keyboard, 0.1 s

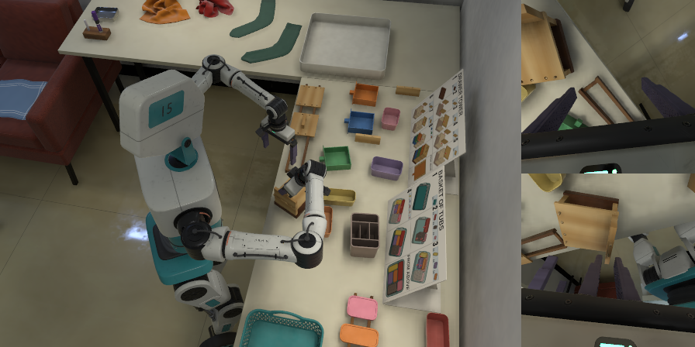R -14 1517 1006, -38 87 33, -65 0 -76, 24. L -31 1561 1207, 0 100 0, -75 0 66, 128. Base. Camera 2470, -6 81 58, 100 7 0

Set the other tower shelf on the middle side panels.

B 1 0 0.6
